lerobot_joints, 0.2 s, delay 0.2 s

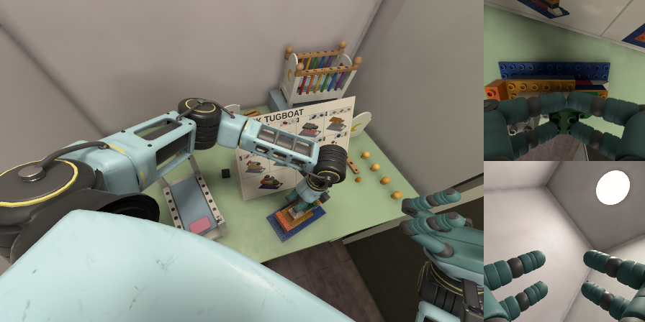R joints -29 10 7 137 -21 63 98, 298 -166 469, 16 50 85, -1 -86 51, 34, tips 19 -25 109, 19 25 109, -19 25 110, -19 -25 110. L joints 68 11 -93 90 -112 83 50, 396 -36 88, 0 -1 -100, 86 -51 1, 0, tips 19 10 106, 19 -7 103, -19 -14 108, -19 14 108. Torso joints 731. Base. Head 29 57. Camera 112 33 659, 47 26 -84, 48 -88 0
{"right_j1.pos": -28.5, "right_j2.pos": 9.6, "right_j3.pos": 6.5, "right_j4.pos": 137.2, "right_j5.pos": -21.5, "right_j6.pos": 63.5, "right_j7.pos": 97.6, "right_grip.pos": 30, "right_thumb_x.pos": 18.6, "right_thumb_y.pos": -24.7, "right_thumb_z.pos": 109.3, "right_index_x.pos": 18.6, "right_index_y.pos": 25.1, "right_index_z.pos": 109.3, "right_middle_x.pos": -18.6, "right_middle_y.pos": 25.0, "right_middle_z.pos": 109.8, "right_ring_x.pos": -18.6, "right_ring_y.pos": -25.0, "right_ring_z.pos": 109.7, "left_j1.pos": 67.7, "left_j2.pos": 10.6, "left_j3.pos": -93.1, "left_j4.pos": 90.1, "left_j5.pos": -112.2, "left_j6.pos": 82.7, "left_j7.pos": 50.5, "left_grip.pos": 0, "left_thumb_x.pos": 18.6, "left_thumb_y.pos": 9.8, "left_thumb_z.pos": 105.6, "left_index_x.pos": 18.6, "left_index_y.pos": -6.7, "left_index_z.pos": 103.4, "left_middle_x.pos": -18.6, "left_middle_y.pos": -14.3, "left_middle_z.pos": 108.1, "left_ring_x.pos": -18.6, "left_ring_y.pos": 13.9, "left_ring_z.pos": 108.3, "t1.pos": 731.2, "forward.pos": 0.0, "left.pos": 0.0, "turn_left.pos": 0.0, "pan.pos": 28.6, "tilt.pos": 57.3}

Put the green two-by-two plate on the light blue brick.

{"right_j1.pos": -28.5, "right_j2.pos": 9.6, "right_j3.pos": 6.5, "right_j4.pos": 137.1, "right_j5.pos": -21.5, "right_j6.pos": 63.5, "right_j7.pos": 97.6, "right_grip.pos": 30, "right_thumb_x.pos": 18.6, "right_thumb_y.pos": -24.7, "right_thumb_z.pos": 110.1, "right_index_x.pos": 18.6, "right_index_y.pos": 25.3, "right_index_z.pos": 110.1, "right_middle_x.pos": -18.6, "right_middle_y.pos": 24.6, "right_middle_z.pos": 109.9, "right_ring_x.pos": -18.6, "right_ring_y.pos": -25.2, "right_ring_z.pos": 109.8, "left_j1.pos": 67.7, "left_j2.pos": 10.5, "left_j3.pos": -93.1, "left_j4.pos": 89.9, "left_j5.pos": -112.3, "left_j6.pos": 82.8, "left_j7.pos": 50.6, "left_grip.pos": 0, "left_thumb_x.pos": 18.5, "left_thumb_y.pos": 3.0, "left_thumb_z.pos": 99.2, "left_index_x.pos": 18.6, "left_index_y.pos": 1.9, "left_index_z.pos": 94.8, "left_middle_x.pos": -18.6, "left_middle_y.pos": 3.7, "left_middle_z.pos": 93.7, "left_ring_x.pos": -18.6, "left_ring_y.pos": -3.5, "left_ring_z.pos": 93.9, "t1.pos": 731.2, "forward.pos": 0.0, "left.pos": -0.1, "turn_left.pos": 0.0, "pan.pos": 28.6, "tilt.pos": 57.3}
